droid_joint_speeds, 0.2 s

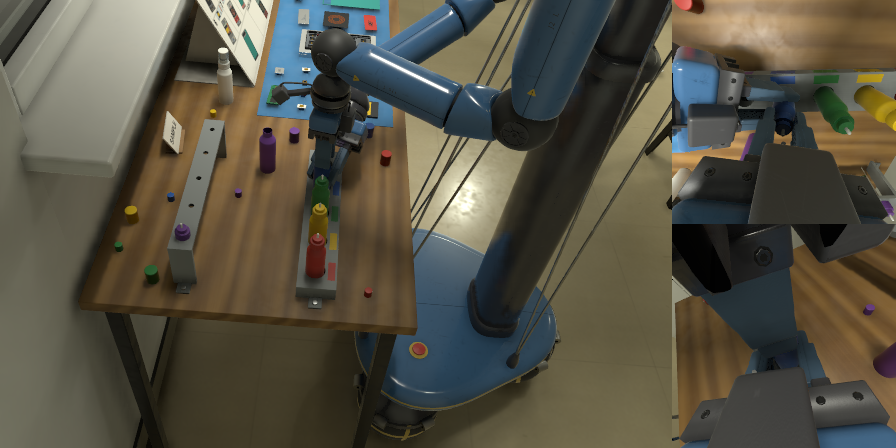R joints -28 -10 74 74 -36 -93, 363 79 63, 31 81 -50, 93 -36 0, 32. L joints -26 -7 102 -1 -95 -166, 361 80 113, 0 1 -100, 20 98 1, 24. Torso joints 765. Base. Camera 367 957 891, -3 -67 -74, -100 -4 8

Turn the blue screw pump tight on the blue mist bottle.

[-0.01, 0.00, 0.01, 0.00, 0.01, 0.00, 0.47, 0.00, -0.01, 0.01, 0.00, 0.00, 0.00, 0.62, 0.000, 0.000, 0.000, 0.00]
